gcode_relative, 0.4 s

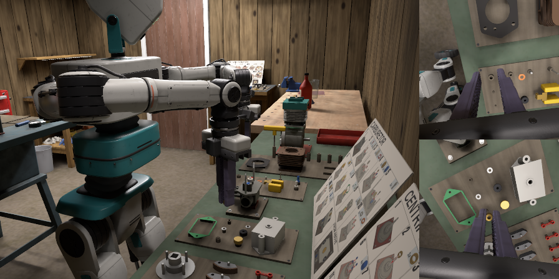R 469 -159 110, 0 0 -100, 85 -52 1, 11. L 372 264 96, 0 0 -100, 100 3 0, 30. Base. Camera 732 -863 480, -38 88 -28, 92 39 -3

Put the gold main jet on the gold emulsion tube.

T1 G91 G1 X1.0 Y42.8 Z41.3 A0.4 B0.1 C34.7 S7.6
